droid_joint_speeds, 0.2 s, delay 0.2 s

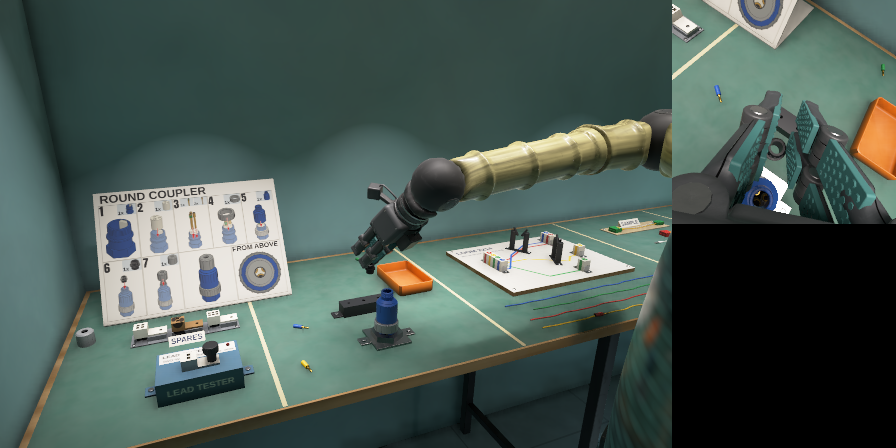R joints 102 60 77 132 48 73 80, 709 -221 173, 70 -1 -71, -1 -100 0, 17. Torso joints 585. Camera 127 358 496, 72 -62 -31, -65 -76 -2

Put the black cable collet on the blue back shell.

[-0.01, -0.01, -0.02, 0.04, -0.04, 0.02, 0.05, 0.88, 0.000]
